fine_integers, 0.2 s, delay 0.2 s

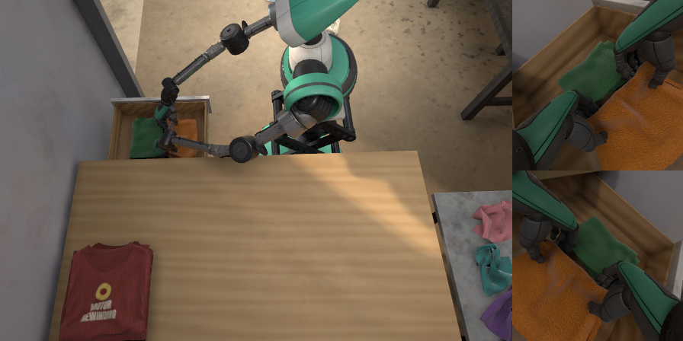R 623 10 701, -29 10 -95, 93 25 -26, 26, tips 15 26 125, 21 67 126, 4 67 125, -13 67 122, -27 69 109. L 619 135 695, -30 -11 -95, -93 23 27, 26, tips 15 -25 124, 21 -67 125, 4 -66 125, -12 -67 122, -28 -69 109. Base. Camera 263 896 2176, -2 -40 -92, -100 4 0
62274,1020,70143,-17580,-22345,1557,2639,1477,2566,12452,2102,6731,12552,391,6680,12524,-1287,6703,12162,-2746,6871,10945,61870,13516,69499,17670,-22090,-1533,2648,1470,-2525,12435,2093,-6701,12527,432,-6644,12514,-1205,-6697,12159,-2783,-6889,10938,0,0,0

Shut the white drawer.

62726,925,70365,-17589,-22346,1556,3637,1476,2030,12457,2104,7321,12553,393,7368,12527,-1290,7418,12171,-2748,7598,10951,62293,13570,69713,17702,-22105,-1593,3780,1544,-1963,12441,2093,-7392,12532,430,-7407,12519,-1207,-7456,12168,-2779,-7656,10943,-20,10,0
